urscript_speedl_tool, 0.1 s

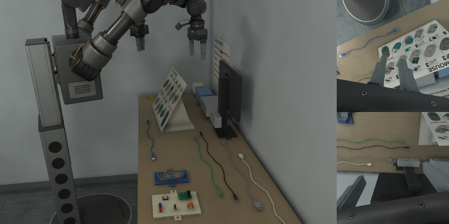R 119 301 1470, 0 100 0, -35 0 94, 110. L -164 312 1758, 0 100 -1, 51 0 86, 24. Base. Camera 755, -2 37 93, 100 4 0

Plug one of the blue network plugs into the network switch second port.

speedl(in_tool([0.000, 0.000, 0.000, 0.00, 0.00, 0.00]), a=5) # right
rq_move(0) # right
speedl(in_tool([-0.001, -0.001, 0.051, 0.00, 0.00, 0.13]), a=5) # left
rq_move(200) # left
set_base([0.000, 0.000, -0.01])
